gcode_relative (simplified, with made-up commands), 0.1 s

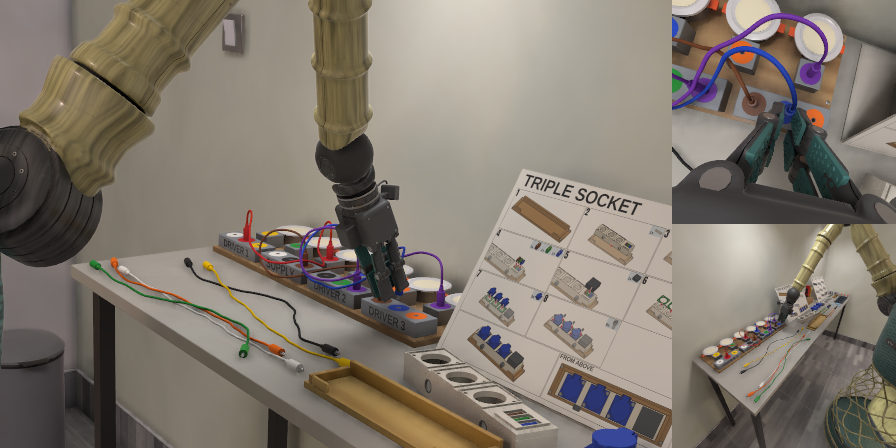R 680 -451 923, 33 -24 -91, -58 -82 1, 12. Camera -923 -936 1422, 91 33 -24, 35 -94 4

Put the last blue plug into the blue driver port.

G91 G1 X0.1 Y0.2 Z-0.9 A0.0 B0.0 C0.0 S0.0
